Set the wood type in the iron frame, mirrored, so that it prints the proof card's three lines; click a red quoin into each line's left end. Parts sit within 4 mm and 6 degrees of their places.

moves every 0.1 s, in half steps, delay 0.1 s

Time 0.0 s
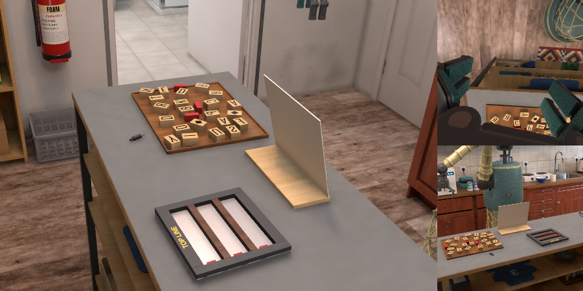C530 R579620671500600500518500402112e631503580

hold
B502500505
B507500517
R498500498 B513500534
R493500495 B518501549
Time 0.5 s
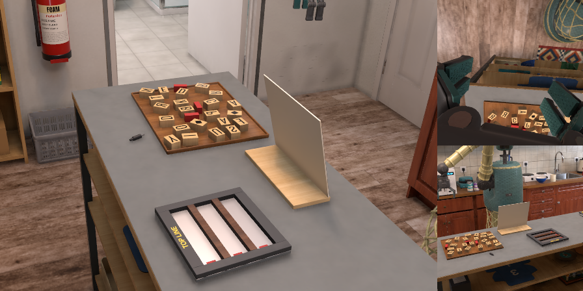C530 R574620666500600500521500402112e629503578

R495500492 B522501560
B525502565
B525502567
B524502564
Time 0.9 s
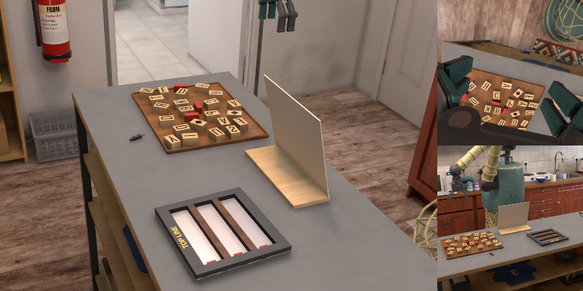C530 R545620633500600500539500408112e617503560

B522501556
B518501544
B512501530
R502498504 B506500514
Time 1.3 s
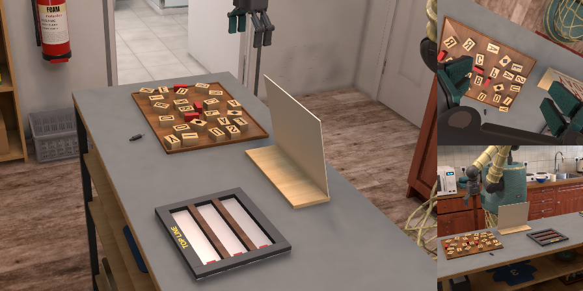C530 R527621603500600500553500415112e609503539

R505498506
hold
R500500502
hold
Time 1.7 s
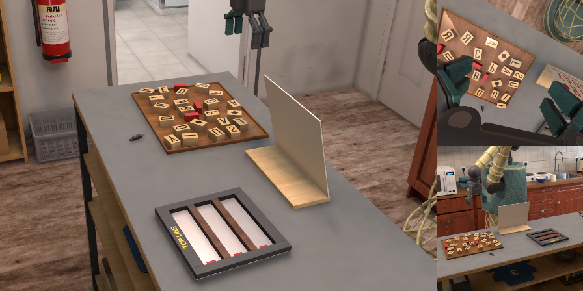C530 R526620601500600500554500416112e608503537

hold
hold
R492514517502494498460
R480532538505484493460
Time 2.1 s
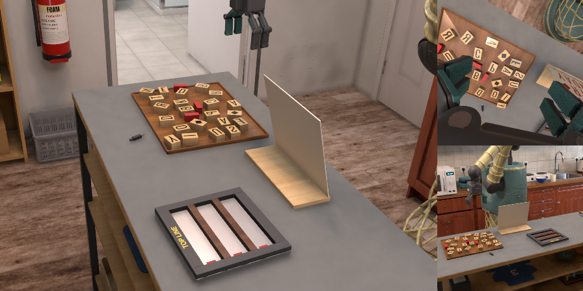C530 R526621601500600500554500416112e608503537

R466554564509474487460e420524540
R456568583513468485460e400538544
R453576589515464486481e396548546
R453576589517464486500
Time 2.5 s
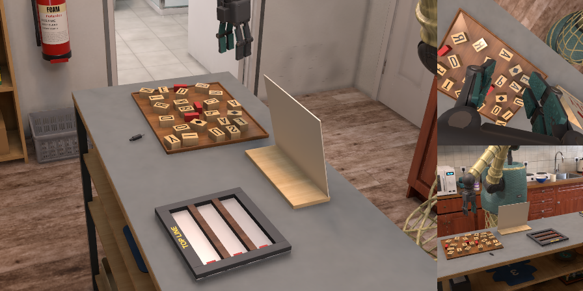C530 R518633616509599508570499429051e592508546

R452576587519464488500
R450576587519462490500
R452576587519462490500e416568526
R454574585519464492500
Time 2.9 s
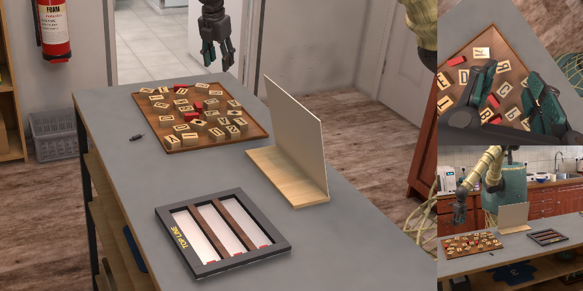C530 R507650636514596524587499451051e571520556

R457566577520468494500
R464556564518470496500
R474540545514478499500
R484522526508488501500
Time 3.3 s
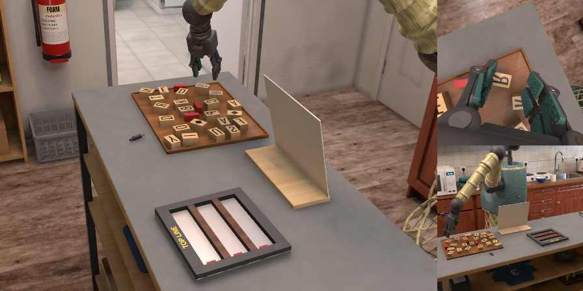C530 R499664651513592538596499472051e557534561

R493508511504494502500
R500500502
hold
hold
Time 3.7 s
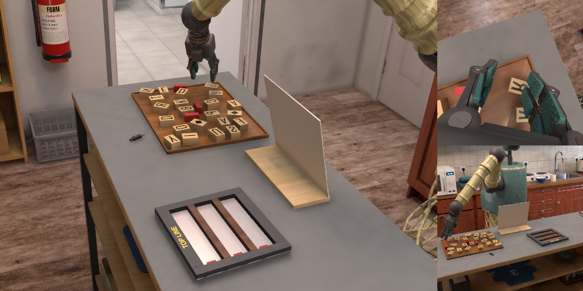C530 R497666654511591541597500475051e554537562

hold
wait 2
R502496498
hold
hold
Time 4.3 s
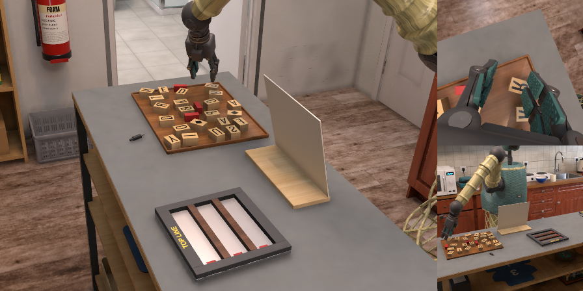C530 R497666654511591541597500475051e554537562

hold
R518500500e503498494
R534498501500502500500
R536496500
R528496501500502500500
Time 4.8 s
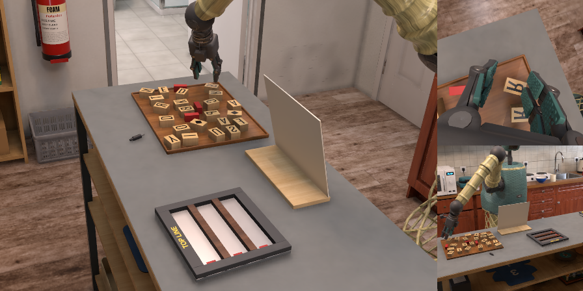C530 R501666654511591541597500475051e555536561

R516500500
hold
hold
hold
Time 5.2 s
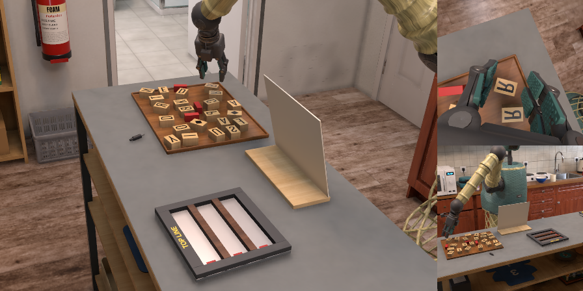C530 R504666654511591541597500474051e556534561

R500510500
R500522500
R500526500
R500520500
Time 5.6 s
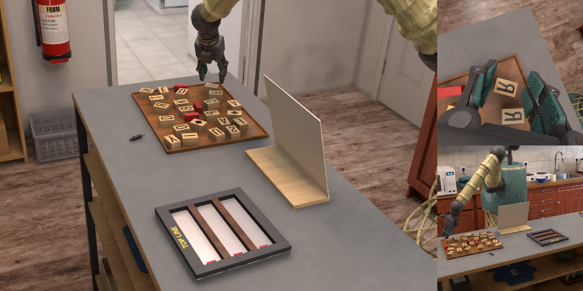C530 R504668654511591541597500474051e555536562

R502514498
R502510498
R500506500
R500502500
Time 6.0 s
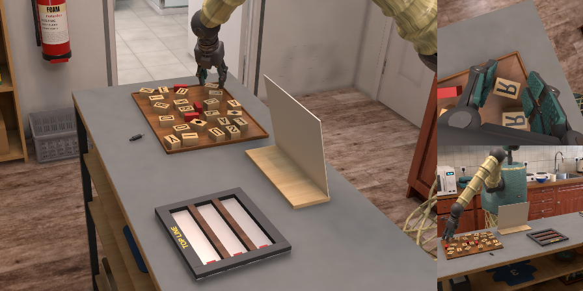C530 R504672654511591541597500474051e553538562

hold
R502498500500500500479
hold
hold
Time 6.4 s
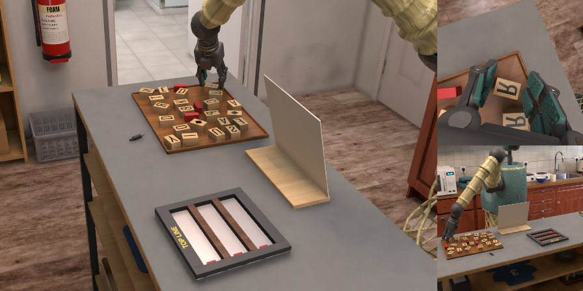C530 R504672654511591541597500474048e553538562

hold
hold
hold
R500480498
R502460496
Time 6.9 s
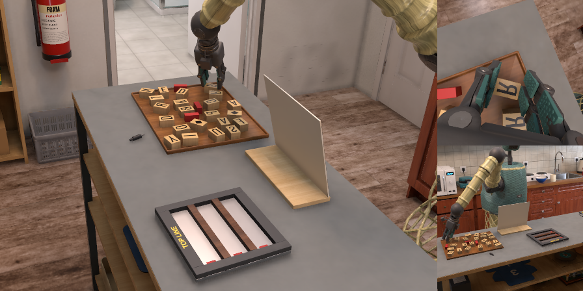C530 R504672654511591541597500474041e553538562

R502446484500506502500e524478474
R500444464500514502500
R499458434500526500500
R499472408500538500500
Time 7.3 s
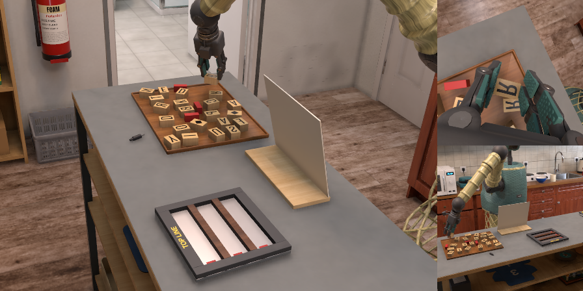C530 R504661649513591540594501467041e558534557

R497486388502548502500e512534400
R496494376502552502500e510544399
R497500370500552502500e513544408
R497502370500554502500
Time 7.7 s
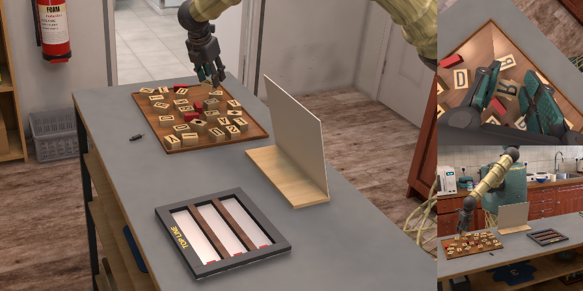C530 R503659624525590535577503436041e561539537

R495502370500554500500
R493500368500554500500e516534438
R493500368500554502500e518534440
R495500368500554502500e519530446
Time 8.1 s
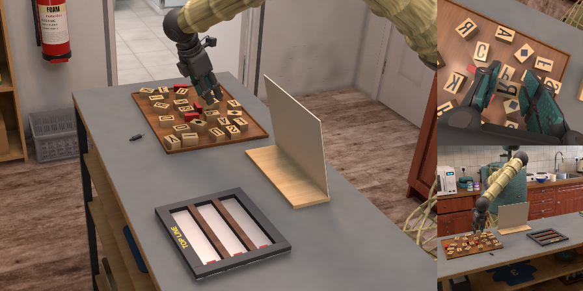C530 R502659596535590524546505411041e565547520

R493500368500554500500e518526454
R491502368500554500500e518524458
R491502366500554500500e518524460
R489500366502556500500e521520464
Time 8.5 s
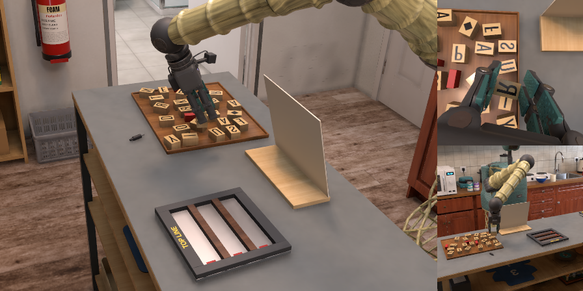C530 R500659567541591510508507401041e569554509

R489500368502556500500e517496486
R489502368500554500500e513468511
R487500369500554500500e508460521
R487498369500554500500e508466519
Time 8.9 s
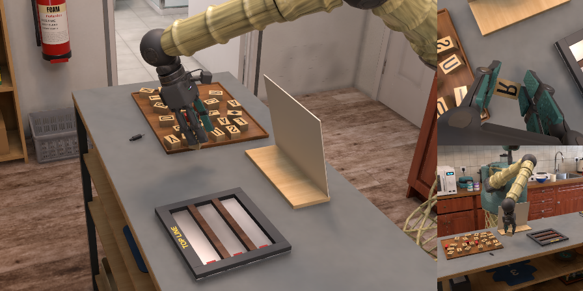C530 R498659539543590495469509405041e573553504

R485500367500554500500e506470518
R485500367500554500500e507478511
R483500371500556500500e505482510
R483504373498554498500e503484510
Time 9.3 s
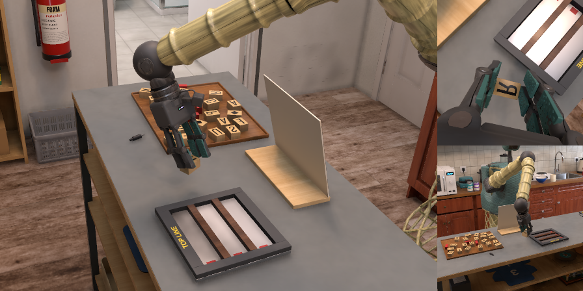C530 R494659510538590481435512425041e575548507

R485510385498550498500e501492506
R486516401500542500500e499496506
R491518429500530500500e493494513
R494514456498520500500e493498509
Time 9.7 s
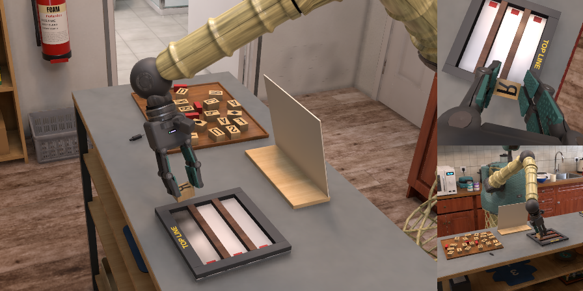C530 R491662487531590470414513451041e576547508

R496510482
hold
hold
R500498500
hold
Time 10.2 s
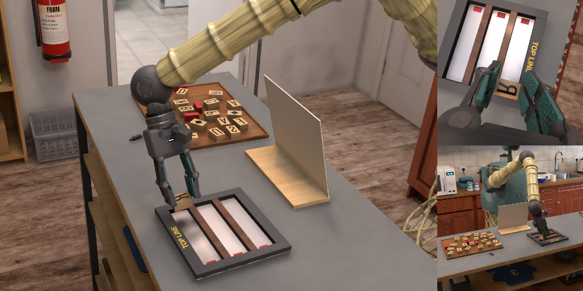C530 R491664483529590467411513456041e575547509

R500504500
R500510502
R500512502
R500510502
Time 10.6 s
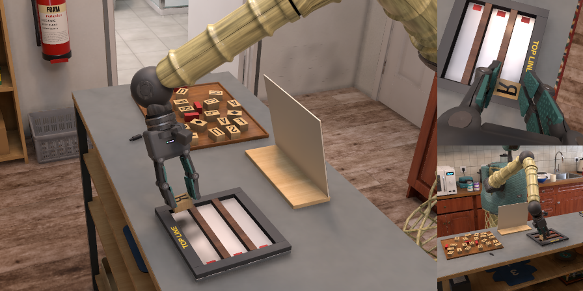C530 R491665484529590467411512456041e574547509

R502510500
R502510500
R500510500
R496506498
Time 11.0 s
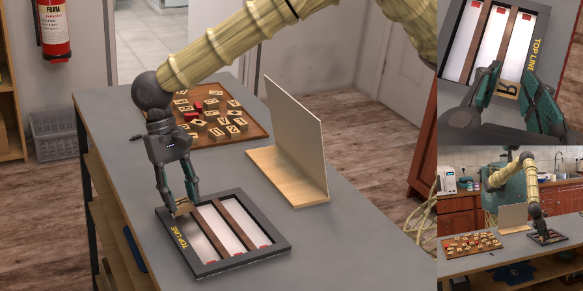C530 R491667484529590467411512456041e574548509

R494502499498500502500
R498502500495500509500
R504506502493500515500
R504508504493500515500
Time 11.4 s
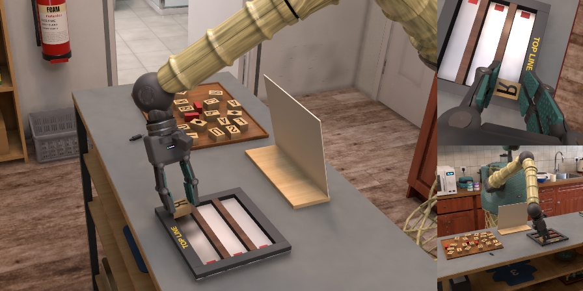C530 R490668484525590465411508456041e573548509

R502508504495500511500
R502506504497500506500
R501506506498500504510
R500506504500500502504
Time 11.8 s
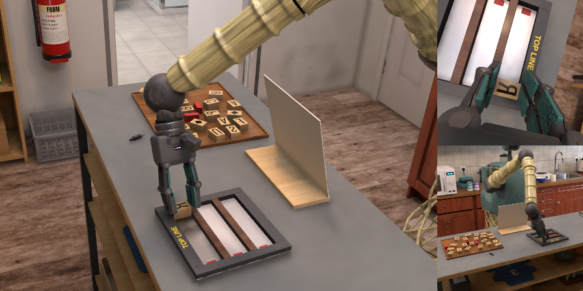C530 R491670485519590462410500456041e575545510

hold
R502500498
hold
hold
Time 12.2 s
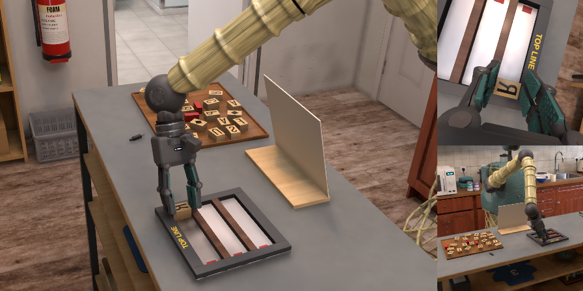C530 R491671485518591462410499456045e575545510

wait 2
R500484500
R500470502
R500462516500496500500e509482507
R498462536500490500507e501482514
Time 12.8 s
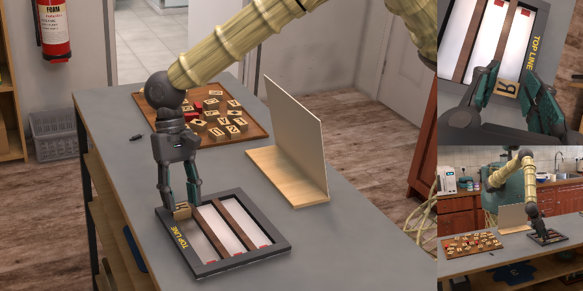C530 R491668485518591462410500456045e576543511

R490470565500482500500e487482531
R487482592500476500500e472486547
R485490612500472498500e463492556
R484496622500468498500e458496562
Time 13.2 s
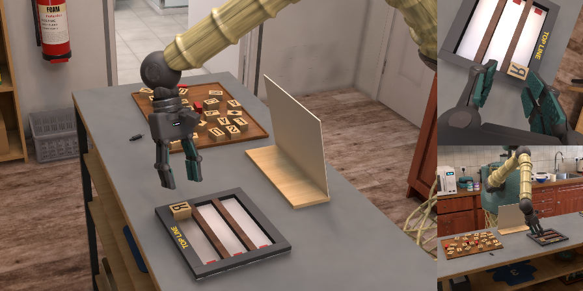C530 R489662498523591464416499445052e574539517

R482500626502466500500e456500563
R483500628502466500500e458502562
R483500628500468500500e460504562
R481500629500468500500e462506562
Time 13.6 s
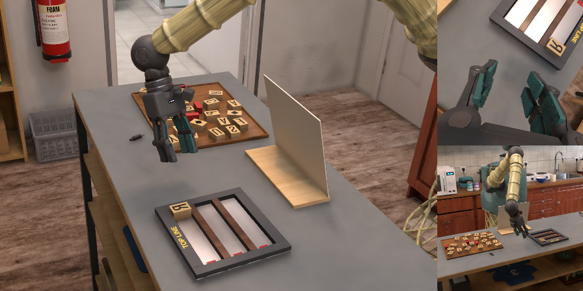C530 R486661525531591471432500426052e565538531

R483500628502466500500e464508562
R483500628502466500500e466510562
R480500627502466500500e468512561
R481498629502466500500e468512561
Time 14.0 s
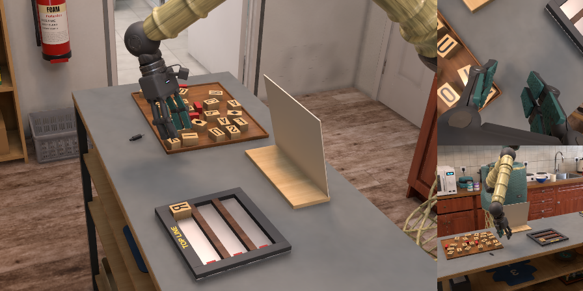C530 R482661554537590479452499412052e557540545

R481500629500468500500e470514561
R481500629500468500500
R481500629502466502500
R481500629502466502500
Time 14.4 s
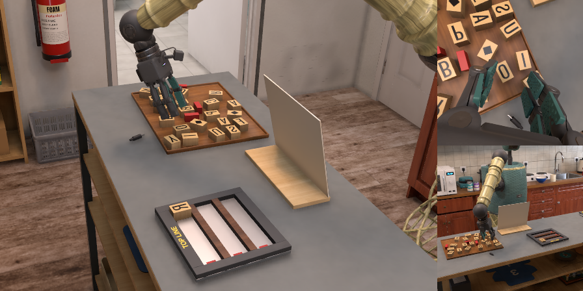C530 R478661582541590488475499403052e550543560

R481498629502466502500e478520560
R478500627502466500500e478524558
R478502627502466500500e480524560
R480504627500468502500e482524562
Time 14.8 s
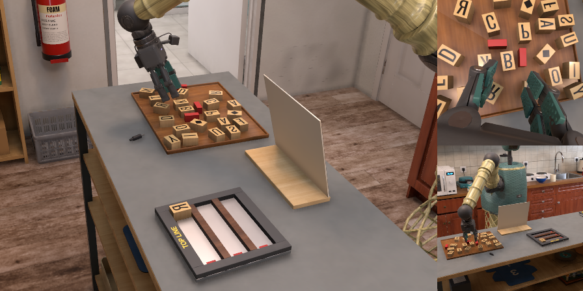C530 R474661610543591500500499400052e546547574

R481510614500470502500e484526558
R483514596502474502500
R487516568502482502500
R494514541502490502500
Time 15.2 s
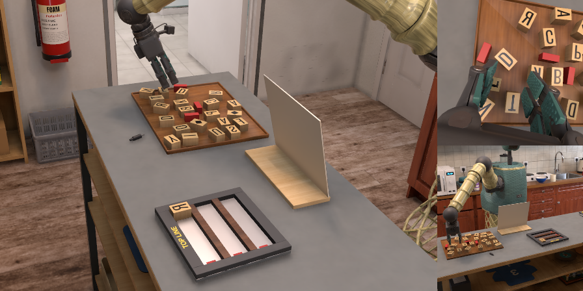C530 R470663635541591509522499403052e542553587

R498506516502494500500
R500500502
hold
R500498498500500502500
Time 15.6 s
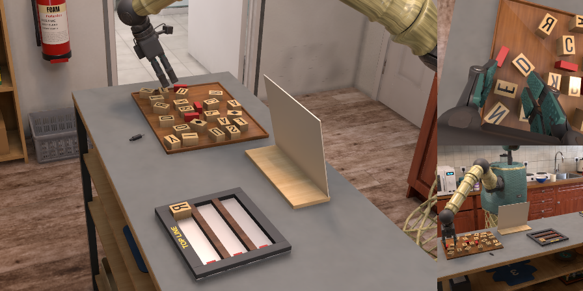C530 R469666641541590511527500404052e541555591

hold
R502500498
R502510498
R502518498
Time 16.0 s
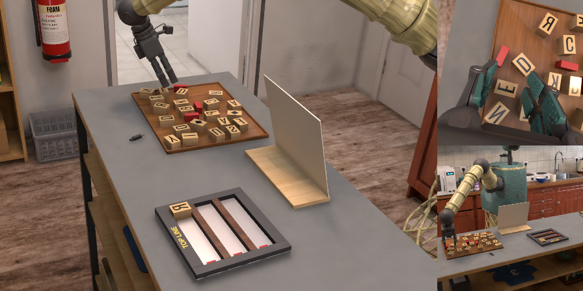C530 R469666641541591511527500404052e541555591

R502522500
R502520500
R502516500
R502512498
